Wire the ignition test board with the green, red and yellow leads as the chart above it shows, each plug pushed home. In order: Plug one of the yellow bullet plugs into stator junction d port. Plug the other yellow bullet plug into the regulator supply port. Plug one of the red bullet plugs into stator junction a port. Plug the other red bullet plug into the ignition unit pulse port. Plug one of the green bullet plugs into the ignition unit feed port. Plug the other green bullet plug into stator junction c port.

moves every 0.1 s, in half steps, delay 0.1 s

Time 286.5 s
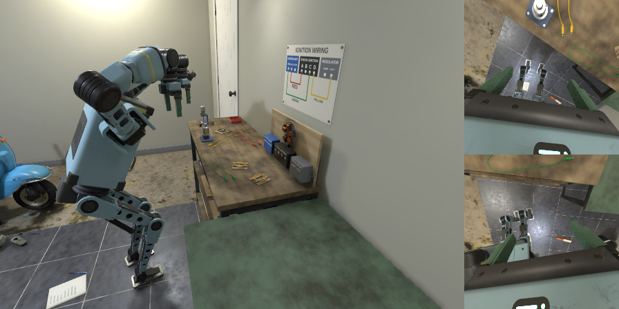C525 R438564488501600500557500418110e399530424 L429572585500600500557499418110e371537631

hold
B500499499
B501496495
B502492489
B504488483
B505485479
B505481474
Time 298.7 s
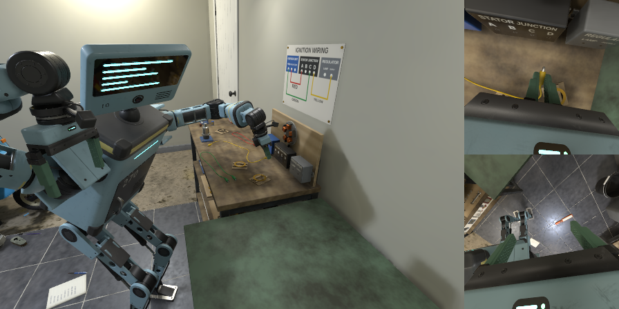C525 R418564353501600499481500402110e345530336 L545624499533594507521500402011e478578554

L537534501
L529530503500498500500e508510485
L515518503e504500491
hold
hold
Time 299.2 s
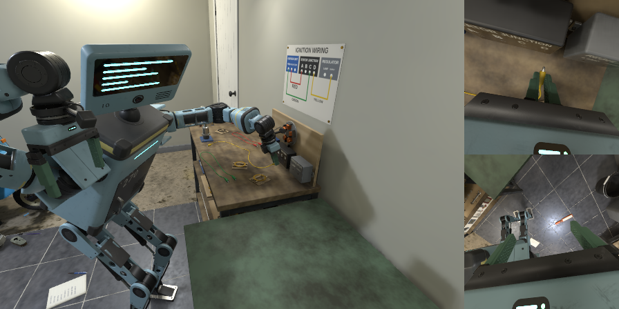C525 R418564353501600499481500402110e345530336 L554632499532594509528500404011e482581548

hold
L510500506
L517500511500498500500
L521500514
L521500514
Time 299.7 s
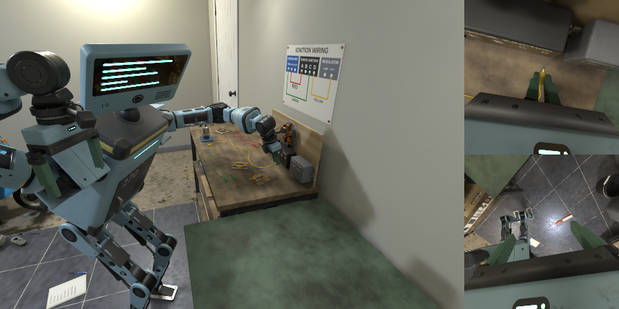C525 R418564353501600499481500402110e345530336 L555632500532594509528500404011e482581547

L520500512
L518500509
L517500507
L516500505
L519502506
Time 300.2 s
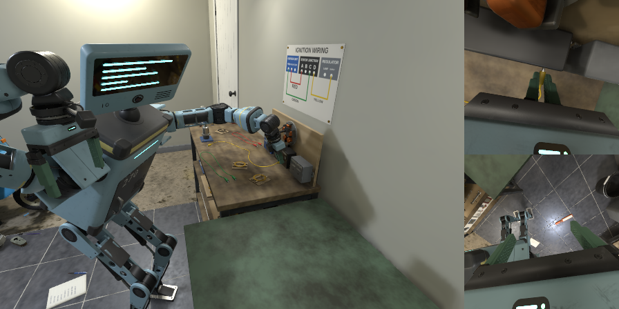C525 R418564353501600499481500402110e345530336 L560632503532594509529500404011e483581545

L522502507
hold
hold
L505502502
L500502500
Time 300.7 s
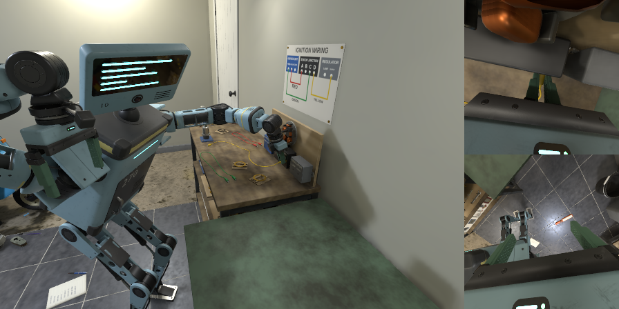C525 R418564353501600499481500402110e345530336 L562632503531595509529500404011e483581543

L497502499
hold
hold
L497500499500500500511
hold
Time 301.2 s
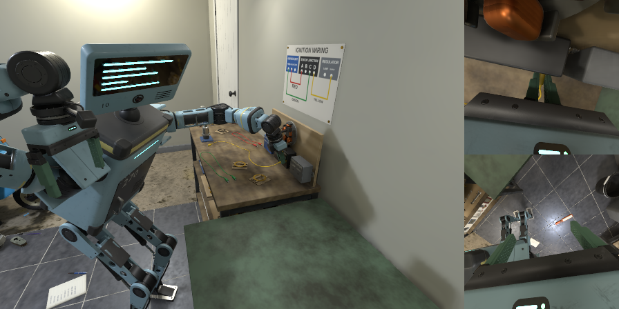C525 R418564353501600499481500402110e345530336 L562632503533594509529500404011e483581544

L500500500
hold
L499498498
L489480497
L478462498500502500500
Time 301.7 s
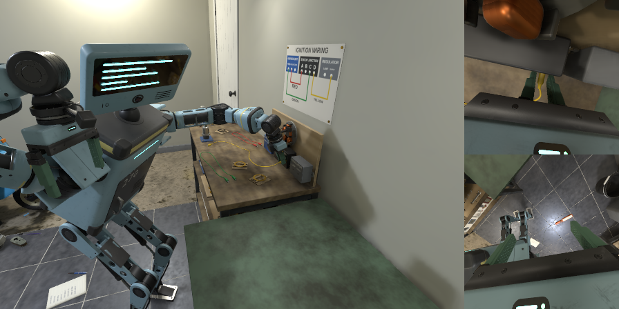C525 R418564353501600499481500402110e345530336 L562632503533594509529500404022e483581544

L463454506500510500500
L453458518500520500500e470476554
L449474532500528500500e462486565
L448492539501534502500
L450500542501536502500
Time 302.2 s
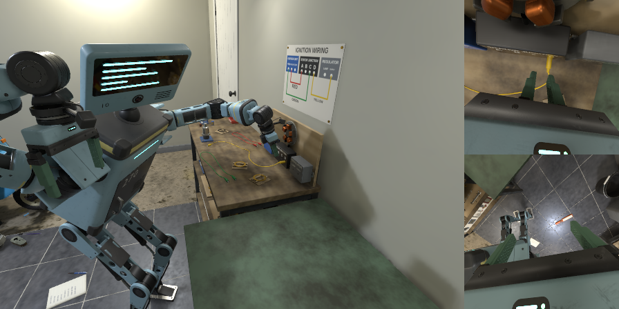C525 R418564353501600500481500402110e345530336 L552622506534594505516500401022e477577555

L452502541498536501500
L450502542498536501500
L450502542500538500500
L452500541500538500500
L452502541501536502500
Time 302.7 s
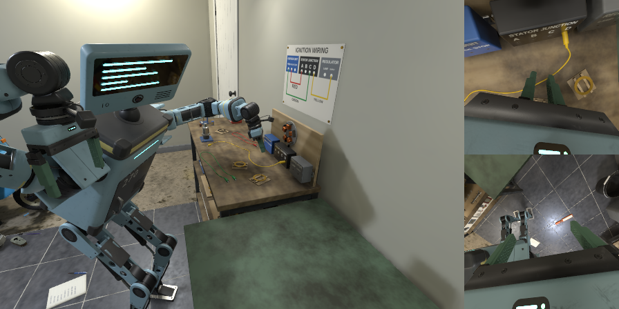C525 R418564353501600500481500402110e345530336 L538622518534594493481500402022e463579573

L452500541501536502500
L450502542500536500500
L450502542500536500500
L451500544500536500500
L452500541498536501500
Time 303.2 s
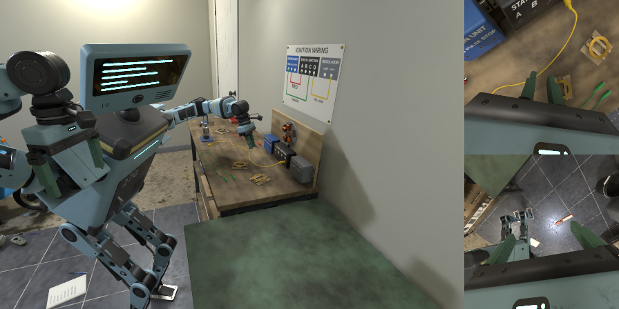C525 R418564353501600500481500402110e345530336 L525622529530594483449500414022e448582584

L452502541499536503500
L452502541501536502500
L452500541500536500500
L452500541500536500500
L452502541500536500500
